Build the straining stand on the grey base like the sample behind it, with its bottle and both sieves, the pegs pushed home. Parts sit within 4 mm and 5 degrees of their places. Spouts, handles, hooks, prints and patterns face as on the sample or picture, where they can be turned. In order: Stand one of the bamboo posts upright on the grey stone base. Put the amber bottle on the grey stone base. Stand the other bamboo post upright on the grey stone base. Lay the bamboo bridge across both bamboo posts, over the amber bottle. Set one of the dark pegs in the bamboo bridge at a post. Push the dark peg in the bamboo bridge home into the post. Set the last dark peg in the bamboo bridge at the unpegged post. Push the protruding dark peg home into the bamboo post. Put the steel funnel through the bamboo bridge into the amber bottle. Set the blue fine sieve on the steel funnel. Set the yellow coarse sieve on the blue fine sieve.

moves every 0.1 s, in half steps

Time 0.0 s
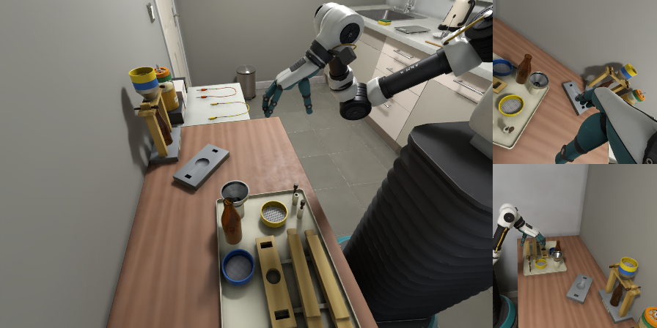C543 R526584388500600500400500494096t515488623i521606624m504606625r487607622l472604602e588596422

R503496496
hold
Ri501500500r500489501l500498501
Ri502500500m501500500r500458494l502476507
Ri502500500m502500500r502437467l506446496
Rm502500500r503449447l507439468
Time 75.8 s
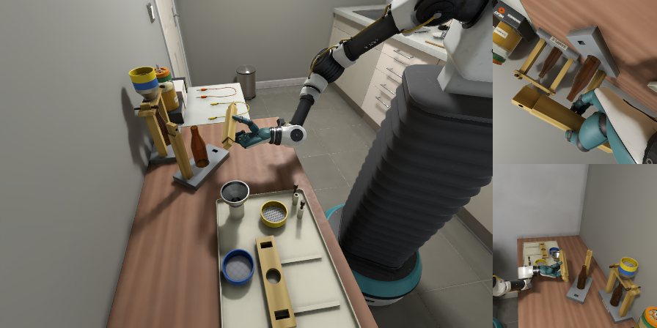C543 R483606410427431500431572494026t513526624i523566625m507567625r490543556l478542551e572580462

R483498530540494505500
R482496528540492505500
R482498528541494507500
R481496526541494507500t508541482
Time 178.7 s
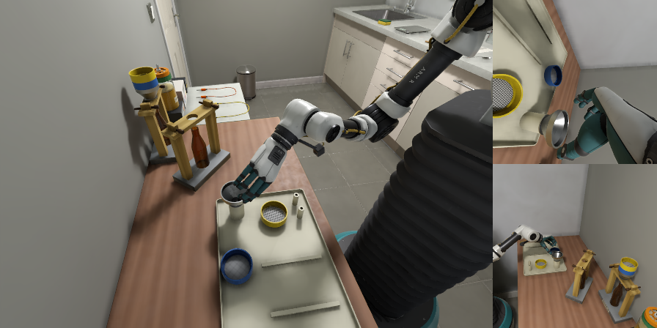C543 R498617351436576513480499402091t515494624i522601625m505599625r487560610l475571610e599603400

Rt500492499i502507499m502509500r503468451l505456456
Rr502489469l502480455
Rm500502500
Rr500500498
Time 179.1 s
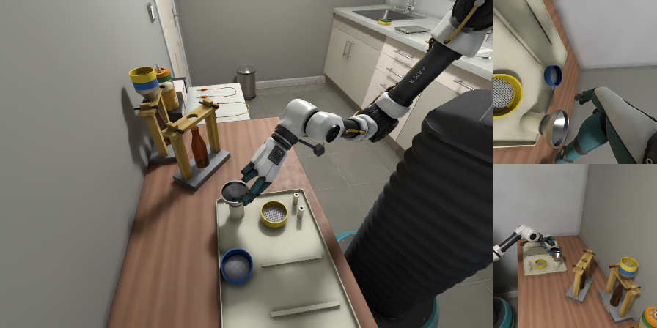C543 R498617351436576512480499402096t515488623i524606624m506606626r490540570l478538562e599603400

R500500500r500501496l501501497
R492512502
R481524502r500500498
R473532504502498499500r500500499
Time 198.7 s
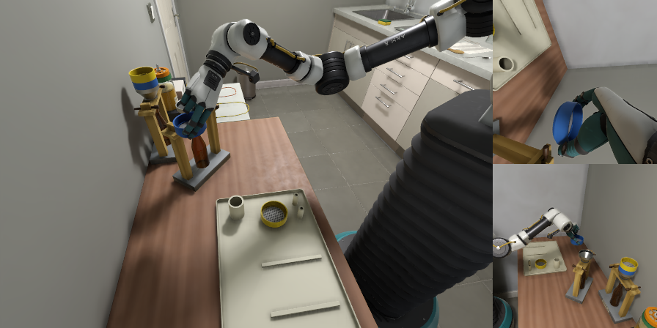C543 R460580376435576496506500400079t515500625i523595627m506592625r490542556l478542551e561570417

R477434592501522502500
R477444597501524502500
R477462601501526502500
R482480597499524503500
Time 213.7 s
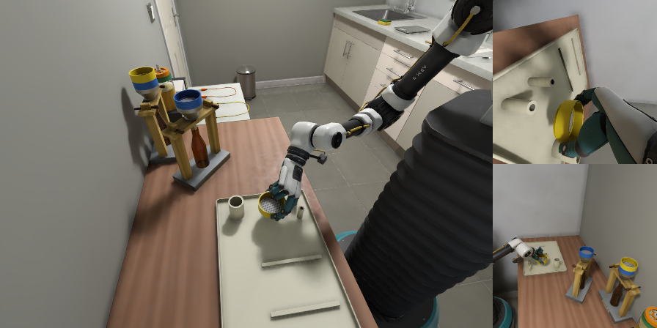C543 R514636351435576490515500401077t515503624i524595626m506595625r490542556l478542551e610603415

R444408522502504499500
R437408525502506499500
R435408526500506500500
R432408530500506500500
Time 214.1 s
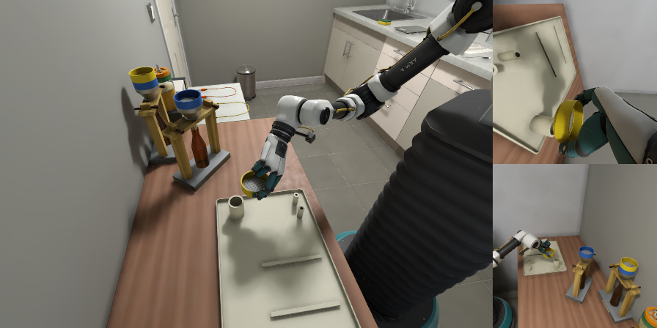C543 R501619356435576492511500401077t515503624i524595626m506595625r490542556l478542551e596597422

R432412530502506499500
R433410531502508499500
R436412532501508502500
R437412536501508502500
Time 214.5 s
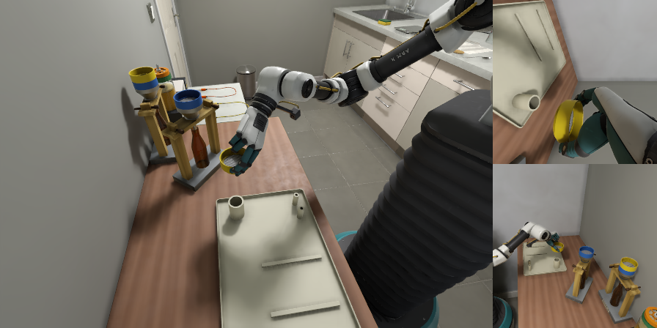C543 R488602363435576496507501400077t515503624i524595626m506595625r490542556l478542551e582587427

R436410539500508500500
R438410542500508500500
R442412545500510500500
R446414550501510502500
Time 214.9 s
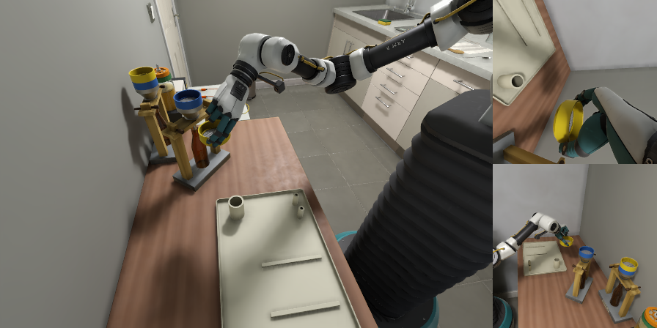C543 R475585373435576500500501400077t515503624i524595626m506595625r490542556l478542551e571576428

R448414553501510502500
R448418560501510502500
R450426568501512502500
R448438577501514502500
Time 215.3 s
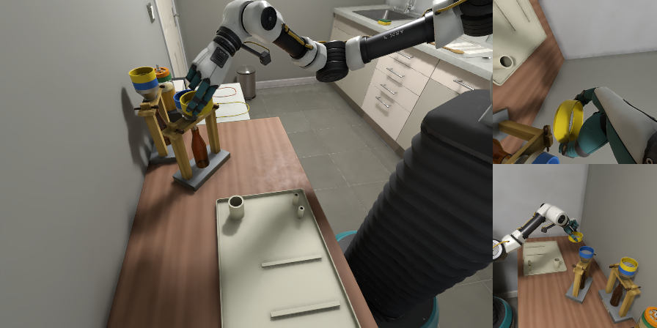C543 R464570386435576505493501400077t515503624i524595626m506595625r490542556l478542551e564566429

R449452584501514502500
R454472586501514502500
R461486582499514503500
R470498567499512503500
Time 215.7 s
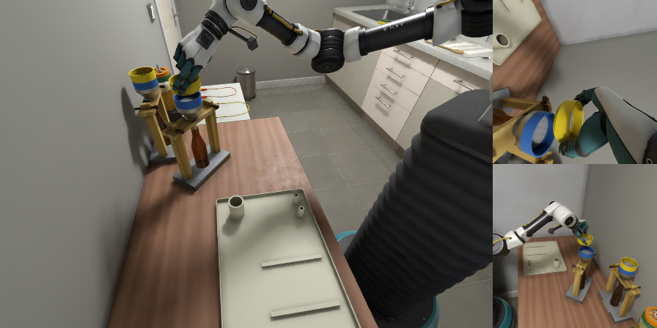C543 R454565403435575511483500401077t515503624i524595626m506595625r490542556l478542551e560558430

R481506549501508502500
R493520523
R501524506500502500500
R504518498
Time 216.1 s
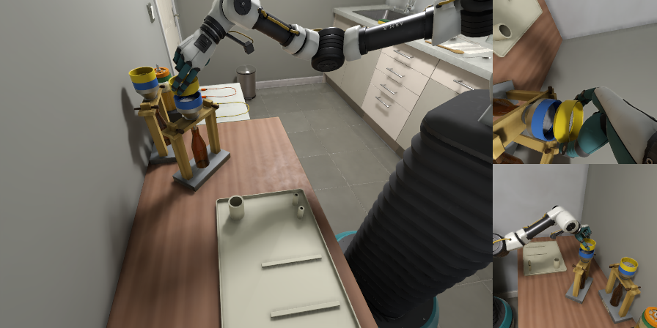C543 R452569407435575513481500402077t515503624i524595626m506595625r490542556l478542551e560558431

hold
hold
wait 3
R506494499
hold
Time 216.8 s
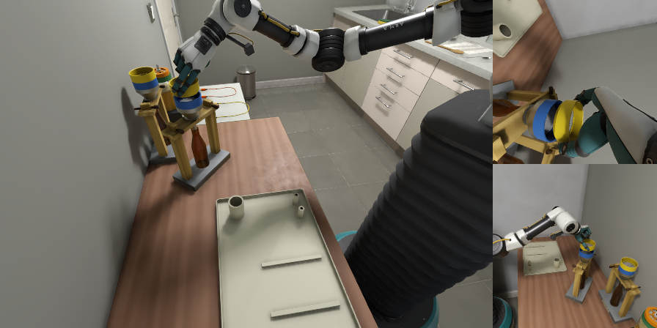C543 R452570407436575513481500402077t515503624i524595626m506595625r490542556l478542551e561558431

hold
hold
R503504501
R504510503498500501500
R504514505496500502500
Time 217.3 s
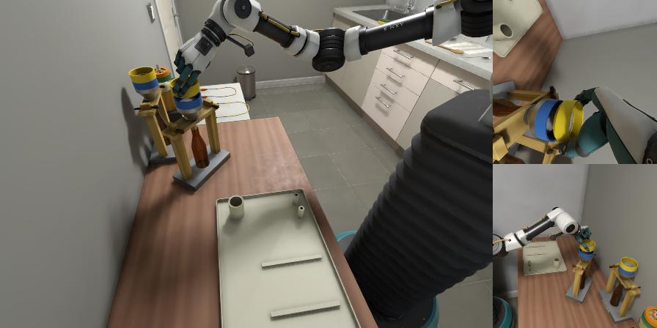C543 R452571408436575513481500402077t515503624i524595626m506595625r490542556l478542551e561558432

R504510503
R503510501
R504508498
R504508498
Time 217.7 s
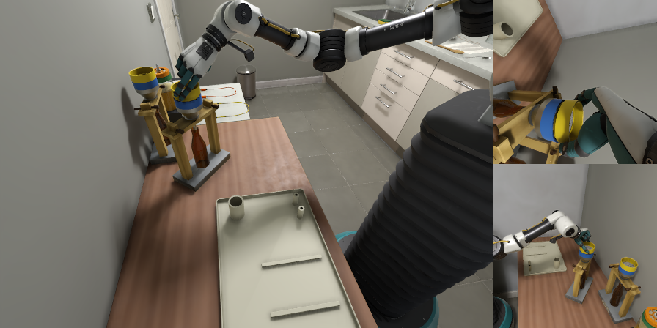C543 R452574408435575512481498402077t515503624i524595626m506595625r490542556l478542551e562559433

R504506498
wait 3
Rt500508500i500496500m500496500
Rt499500500i500499500m500499500
Rt500498500i500502500m500502500
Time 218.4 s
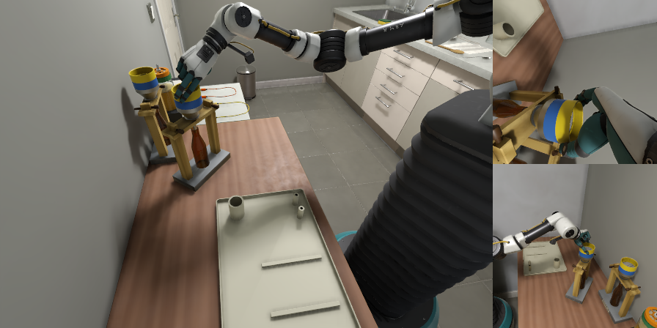C543 R452575408435575512481499402079t514501624i524596625m506595625r490542556l478542551e563559433

Rt500496500i500504500m500505500
Rt501488499i500506500m500511500r500499502l500499501
Rt501487499i500506500m500510500r500497503l500500503
Ri500506499m500506500r500498506l500499504
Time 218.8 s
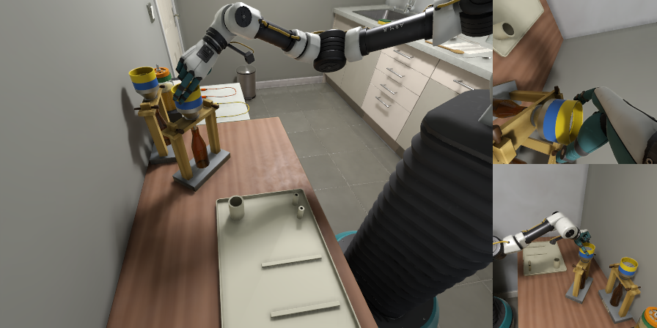C543 R452575408435575512481499402096t515489623i524604625m507606625r490540558l478541553e563559433

Rt500497499r500499504
R504496498r500500503l501498505
Rr500500502l501498503
Rr500500502l501499503
Rr500500502
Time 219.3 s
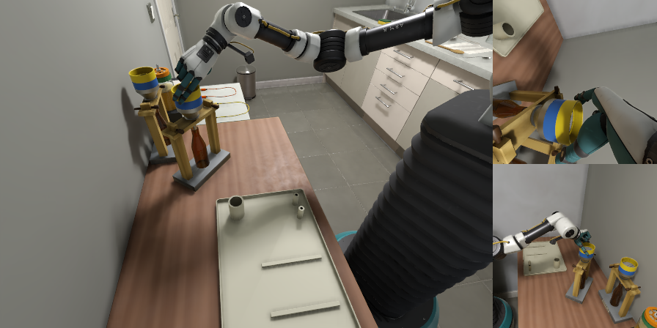C543 R452575408435575512481499402096t515488623i524606624m507607625r490540564l479539559e563559433

Rr500500502
Rr500500502l500500501
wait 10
R514482498
R526468494
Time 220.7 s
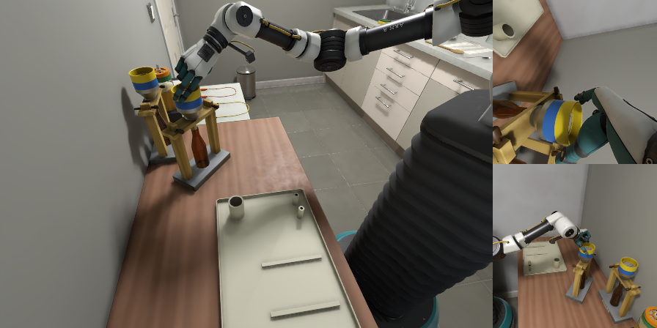C543 R454574408435575512481499402096t515488623i524606624m507607625r490540566l479539560e563559433

R539450495500500500500
R545440492
R547430491
R544426490
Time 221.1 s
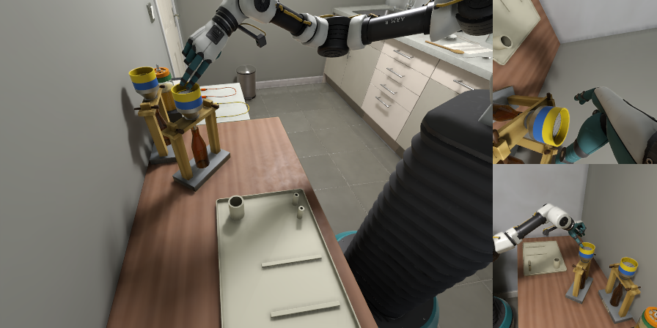C543 R462562406435575512481499402096t515488623i524606624m507607625r490540566l479539560e567553444

R540428492
R536434492
R528446494
R520460495
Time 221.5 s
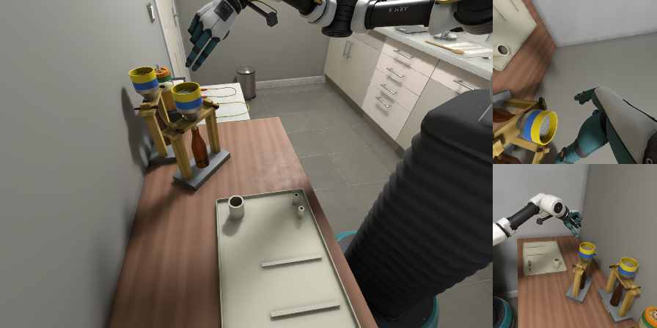C543 R468551405435575512481498402096t515488623i524606624m507607625r490540566l479539560e571541452

R512478497
R505490497
hold
hold
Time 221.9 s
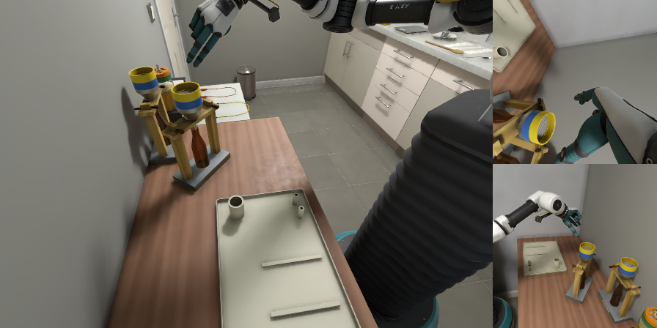C543 R469549405435575511481498402096t515488623i524606624m507607625r490540566l479539560e572538453

hold
hold
hold
hold
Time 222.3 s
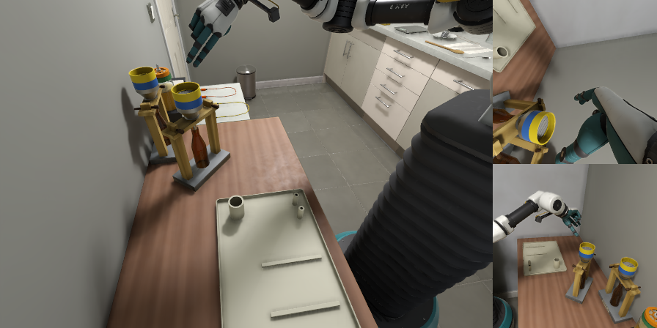C543 R469549405435575511481498402096t515488623i524606624m507607625r490540566l479539560e572538453

hold
hold
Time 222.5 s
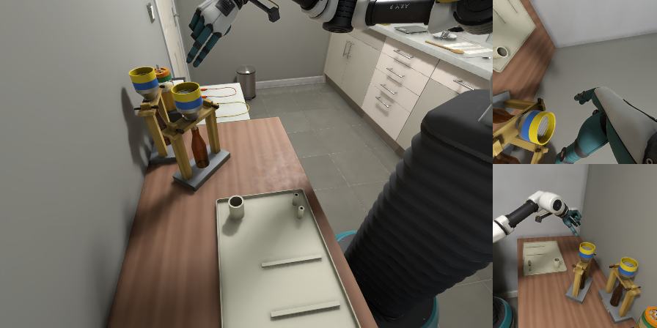C543 R469549405435575511481498402096t515488623i524606624m507607625r490540566l479539560e572538453

hold
hold
hold
hold
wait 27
done
